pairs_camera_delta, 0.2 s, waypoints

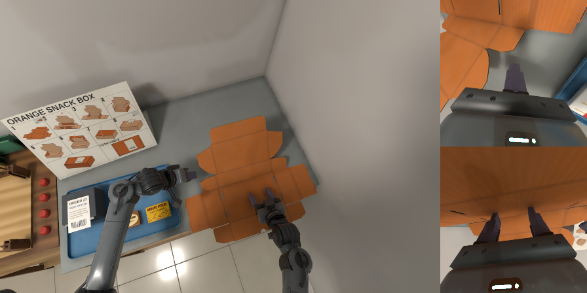R 157 191 853, -23 -43 87, -95 29 -11, 59. L -107 114 837, 53 2 85, -81 31 50, 0. Base. Head 12 68. Camera 883, 0 -38 -93

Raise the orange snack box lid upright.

R: position x=+0 y=+4 z=+4 rotation rx=-0.7 ry=+0.2 rz=-0.1 | L: position x=+6 y=+4 z=+7 rotation rx=-0.2 ry=+0.1 rz=+0.2 | base forward=+0 left=+0 turn_left=+0.0 | head pan=-0.1 tilt=+0.0
